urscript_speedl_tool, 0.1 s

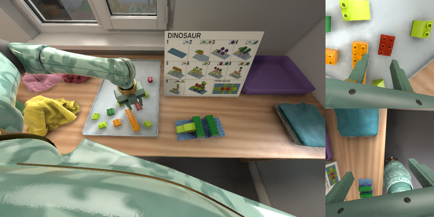R 558 151 72, 0 100 0, 24 0 -97, 110. L -131 451 268, 1 100 0, 91 -1 41, 44. Base. Camera 507, 0 87 48, 100 0 0

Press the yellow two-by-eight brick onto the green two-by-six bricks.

speedl(in_tool([0.000, 0.000, 0.000, 0.00, 0.00, 0.00]), a=5) # right
rq_move(0) # right
speedl(in_tool([0.000, 0.000, 0.000, 0.00, 0.00, 0.00]), a=5) # left
rq_move(154) # left
set_base([-0.105, -0.114, 0.29])
